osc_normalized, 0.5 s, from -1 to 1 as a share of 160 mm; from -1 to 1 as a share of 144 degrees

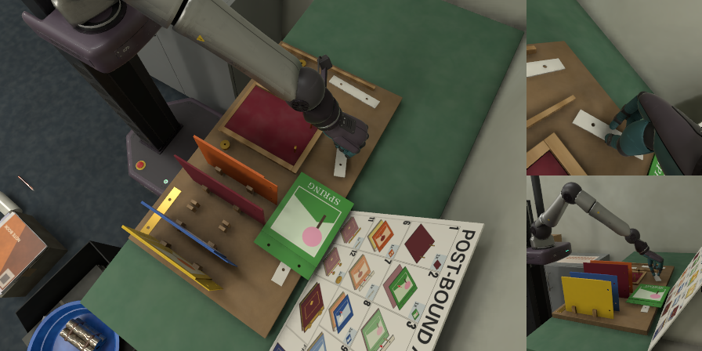R 714 65 44, 0 0 -100, 95 33 0, 0, tips 14 39 125, 15 62 126, 6 44 66, -10 41 58, -21 41 52. Base. Camera 741 -293 702, -21 27 -94, 84 53 -4

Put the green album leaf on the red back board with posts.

[0.149, 0.450, 0.057, 0.000, 0.000, -0.078, 1.00, 0.000, 0.000, 0.000, 0.000, 0.000, 0.000, 0.000, 0.007, -0.009, -0.006, 0.005, -0.004, 0.000, 0.000, 0.000, 0.000, 0.000, 0.000]
